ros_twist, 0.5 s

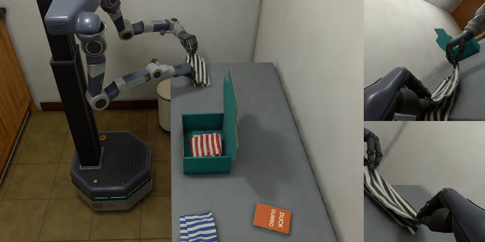R 499 18 867, 49 26 -83, 77 32 55, 0, tips 12 48 124, 23 49 125, 3 52 127, -12 49 120, -27 49 110. L 513 242 866, 29 -65 -70, -39 59 -71, 0, tips 13 -39 125, 21 -51 126, 4 -49 125, -13 -47 122, -28 -49 109. Base. Camera 399 -1558 2044, 3 72 -69, 100 -4 0

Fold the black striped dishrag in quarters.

right_twist: {linear: {x: -0.016, y: -0.001, z: -0.024}, angular: {x: -0.03, y: -0.06, z: 0.02}}
right_gripper: {position: 0.000}
right_thumb: {thumb_x: 0.000, thumb_y: 0.000, thumb_z: 0.000}
right_index: {index_x: 0.000, index_y: 0.000, index_z: 0.000}
right_middle: {middle_x: 0.000, middle_y: 0.000, middle_z: 0.000}
right_ring: {ring_x: 0.000, ring_y: 0.000, ring_z: 0.000}
right_little: {little_x: 0.000, little_y: 0.000, little_z: 0.000}
left_twist: {linear: {x: -0.015, y: 0.001, z: -0.021}, angular: {x: 0.09, y: -0.13, z: -0.06}}
left_gripper: {position: 0.000}
left_thumb: {thumb_x: 0.000, thumb_y: 0.000, thumb_z: 0.000}
left_index: {index_x: 0.000, index_y: 0.000, index_z: 0.000}
left_middle: {middle_x: 0.000, middle_y: 0.000, middle_z: 0.000}
left_ring: {ring_x: 0.000, ring_y: 0.000, ring_z: 0.000}
left_little: {little_x: 0.000, little_y: 0.000, little_z: 0.000}
cmd_vel: {linear: {x: 0.000, y: 0.000}, angular: {z: 0.000}}
